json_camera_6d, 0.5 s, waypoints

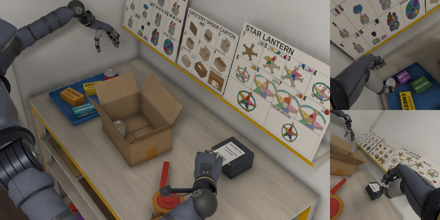R 113 172 1281, 10 21 97, 12 -97 19, 11, tips 15 34 124, 21 60 126, 4 60 125, -13 60 122, -28 62 110. L -255 -281 1893, 10 87 49, -85 33 -42, 71, tips 15 -4 124, 21 -90 125, 4 -90 125, -13 -90 121, -27 -91 108. Base. Camera 1993, 0 -78 -62
{"right": {"position": [0.113, 0.172, 1.281], "rotation": [-0.988, -0.100, 0.120, 0.122, -0.974, 0.193], "gripper": 0.011, "thumb": [0.015, 0.034, 0.124], "index": [0.021, 0.060, 0.126], "middle": [0.004, 0.060, 0.125], "ring": [-0.013, 0.060, 0.122], "little": [-0.028, 0.062, 0.110]}, "left": {"position": [-0.255, -0.281, 1.893], "rotation": [0.523, 0.376, -0.765, -0.847, 0.331, -0.416], "gripper": 0.071, "thumb": [0.015, -0.004, 0.124], "index": [0.021, -0.090, 0.125], "middle": [0.004, -0.090, 0.125], "ring": [-0.013, -0.090, 0.121], "little": [-0.027, -0.091, 0.108]}, "base": [0.000, 0.000, 0.000]}

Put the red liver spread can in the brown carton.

{"right": {"position": [0.113, 0.172, 1.281], "rotation": [-0.988, -0.100, 0.119, 0.122, -0.973, 0.194], "gripper": 0.011, "thumb": [0.016, 0.034, 0.124], "index": [0.021, 0.061, 0.126], "middle": [0.004, 0.060, 0.125], "ring": [-0.013, 0.060, 0.122], "little": [-0.028, 0.062, 0.110]}, "left": {"position": [-0.261, -0.219, 1.991], "rotation": [0.625, 0.340, -0.703, -0.773, 0.397, -0.496], "gripper": 0.071, "thumb": [0.015, -0.003, 0.124], "index": [0.021, -0.090, 0.125], "middle": [0.004, -0.090, 0.125], "ring": [-0.013, -0.091, 0.121], "little": [-0.028, -0.092, 0.108]}, "base": [0.000, 0.000, 0.000]}
